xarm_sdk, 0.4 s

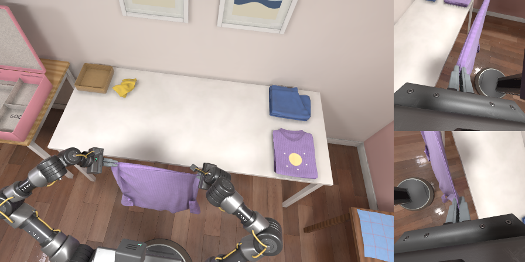R 483 -198 1239, 30 35 -89, 95 -8 29, 4. L 482 204 1237, 26 -63 -73, -97 -18 -18, 4. Base. Camera 105 -195 2344, 48 3 -88, 14 -99 4
right.set_servo_cartesian([482.8, -198.3, 1239.3, 162.1, -21.0, 91.7])
right.set_gripper_position(29)
left.set_servo_cartesian([481.8, 204.2, 1237.0, -165.9, -40.8, -88.6])
left.set_gripper_position(34)
base.move(0.0, 0.0, 0.0)

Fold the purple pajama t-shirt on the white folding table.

right.set_servo_cartesian([483.0, -198.3, 1239.2, 162.1, -21.0, 91.7])
right.set_gripper_position(40)
left.set_servo_cartesian([482.0, 204.6, 1237.0, -165.9, -40.7, -88.6])
left.set_gripper_position(0)
base.move(-0.2, 0.0, 0.0)
